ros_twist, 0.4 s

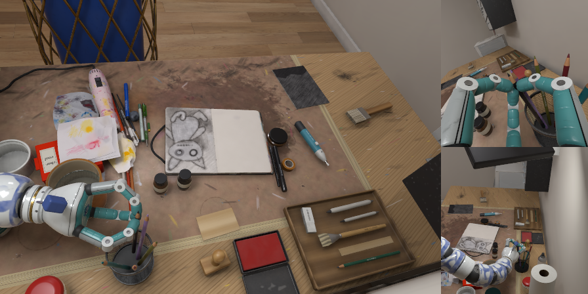R 724 64 150, 30 95 -8, 61 -26 -75, 4, tips 0 -11 131, 11 6 131, -7 2 131. Camera 925 65 662, -51 28 -81, 25 95 16

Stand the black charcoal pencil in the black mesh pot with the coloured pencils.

twist: {linear: {x: 0.002, y: 0.001, z: -0.013}, angular: {x: 0.00, y: 0.00, z: 0.00}}
gripper: {position: 0.000}
thumb: {thumb_x: 0.000, thumb_y: 0.000, thumb_z: 0.000}
index: {index_x: 0.000, index_y: 0.000, index_z: 0.000}
middle: {middle_x: 0.000, middle_y: 0.000, middle_z: 0.000}
